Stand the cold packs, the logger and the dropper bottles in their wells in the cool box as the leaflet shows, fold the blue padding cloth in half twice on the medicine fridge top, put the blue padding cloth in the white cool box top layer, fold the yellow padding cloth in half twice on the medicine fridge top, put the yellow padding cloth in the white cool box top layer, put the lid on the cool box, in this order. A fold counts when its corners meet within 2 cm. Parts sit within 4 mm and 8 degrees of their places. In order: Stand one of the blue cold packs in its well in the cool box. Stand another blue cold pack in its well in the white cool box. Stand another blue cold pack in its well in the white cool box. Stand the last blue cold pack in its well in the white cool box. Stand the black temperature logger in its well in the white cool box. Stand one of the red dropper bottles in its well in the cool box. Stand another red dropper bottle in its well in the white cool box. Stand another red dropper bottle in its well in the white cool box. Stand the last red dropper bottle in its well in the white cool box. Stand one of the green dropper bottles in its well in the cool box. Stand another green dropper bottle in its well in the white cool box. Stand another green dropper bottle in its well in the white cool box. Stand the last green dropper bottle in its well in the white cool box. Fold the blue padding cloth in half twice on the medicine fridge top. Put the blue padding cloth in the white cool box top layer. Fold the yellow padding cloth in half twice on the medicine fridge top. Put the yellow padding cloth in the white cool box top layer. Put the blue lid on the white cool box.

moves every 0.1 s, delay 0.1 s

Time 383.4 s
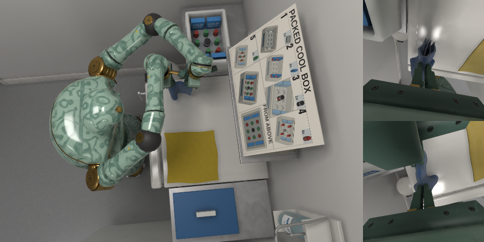C578 R486783353526596501503500400004e467731280 L503784354475597501503501400008e467744404

hold
hold
L499500500
B500506500
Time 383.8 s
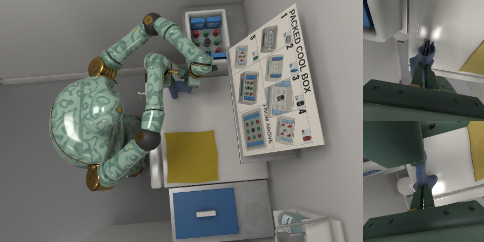C578 R486783354526596501503501400004e467731281 L503783355475597501503502400008e467744404

B500518500
L499499502499500500500 B500530500
B500535500
B500530500
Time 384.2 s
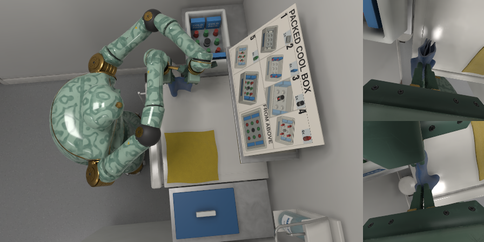C578 R486783360526596502503501400004e467731287 L503783361475597501503502400008e467744411

B500518500
R500499496
hold
hold
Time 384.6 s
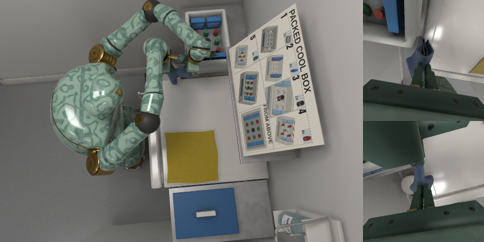C578 R486783369526596501503500400004e466731296 L502783370475597500503501400008e466744419

hold
hold
hold
hold
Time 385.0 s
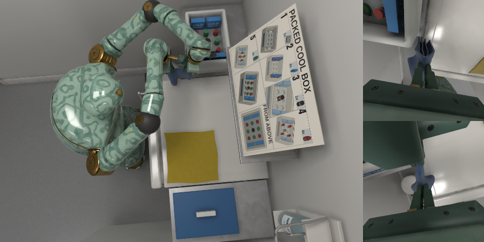C578 R486783369526596501503501400004e466731296 L502783370475597500503501400008e466744419

hold
hold
hold
hold
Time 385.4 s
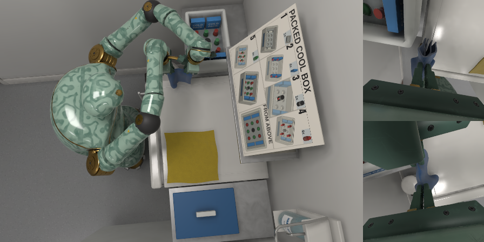C578 R486783369526596501503501400004e466731296 L502783370475597500503501400008e466744419

hold
hold
hold
hold
